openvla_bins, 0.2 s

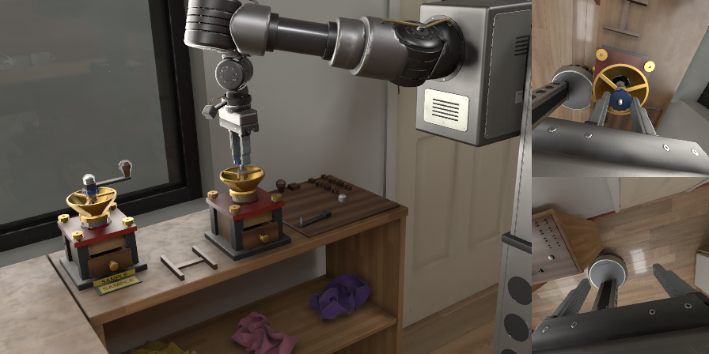R 546 -351 1756, 5 94 35, 85 -22 47, 110. L -60 -47 1439, 6 93 35, -52 -27 81, 36. Base. Camera 674, -5 -94 -35

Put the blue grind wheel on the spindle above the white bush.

128 128 128 128 128 128 255 127 130 128 130 130 123 0 128 128 128
